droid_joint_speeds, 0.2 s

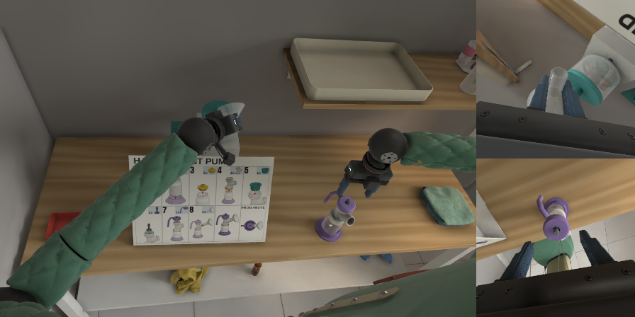R joints 23 76 -53 134 -120 79 78, 460 -376 237, 0 1 -100, -37 -93 -1, 76. L joints 37 31 -56 116 36 -46 59, 722 -79 344, 52 -71 -48, 38 69 -62, 22. Torso joints 909. Base. Camera 117 240 1014, 55 -33 -77, -37 -92 12

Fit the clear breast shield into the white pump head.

[0.00, -0.01, 0.00, 0.00, -0.01, 0.02, 0.04, 0.31, -0.28, -0.11, -0.13, 0.34, -0.85, -0.26, 0.16, 1.00, -0.001, 0.000, 0.000, 0.00]
